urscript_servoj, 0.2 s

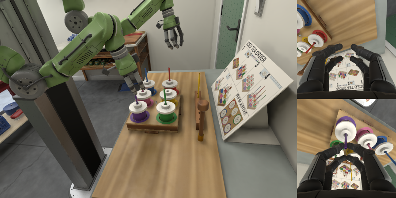R joints -26 -37 56 101 131 132 41, 383 -50 197, 23 12 -97, -44 90 0, 3, tips 18 -11 147, 18 8 147, -18 6 146, -18 -7 146. L joints 22 -11 64 68 70 -145 -75, 514 317 252, 23 -12 -97, 45 89 0, 20, tips 18 18 146, 18 -18 147, -18 -18 147, -18 17 147. Torso joints 816. Base. Camera 579 -597 524, -23 80 -55, 97 20 -12
servoj([-0.4522, -0.6418, 0.9713, 1.7635, 2.2950, 2.3116, 0.7204]) # right
rq_move(249) # right
set_thumb([0.018, -0.011, 0.147]) # right
set_index([0.018, 0.008, 0.147]) # right
set_middle([-0.018, 0.006, 0.146]) # right
set_ring([-0.018, -0.007, 0.146]) # right
servoj([0.3776, -0.1898, 1.1249, 1.1912, 1.2223, -2.5334, -1.3134]) # left
rq_move(216) # left
set_thumb([0.018, 0.018, 0.146]) # left
set_index([0.018, -0.018, 0.147]) # left
set_middle([-0.018, -0.018, 0.147]) # left
set_ring([-0.018, 0.017, 0.147]) # left
set_torso([0.816])
set_base([0.000, 0.000, 0.0000])

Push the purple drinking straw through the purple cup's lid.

servoj([-0.4514, -0.6420, 0.9710, 1.7638, 2.2961, 2.3112, 0.7200]) # right
rq_move(255) # right
set_thumb([0.018, -0.007, 0.146]) # right
set_index([0.018, 0.004, 0.146]) # right
set_middle([-0.018, 0.002, 0.145]) # right
set_ring([-0.018, -0.003, 0.145]) # right
servoj([0.3562, -0.1821, 1.1210, 1.1869, 1.2106, -2.5242, -1.3017]) # left
rq_move(215) # left
set_index([0.018, -0.017, 0.147]) # left
set_ring([-0.018, 0.017, 0.146]) # left
set_base([0.000, 0.000, 0.0002])
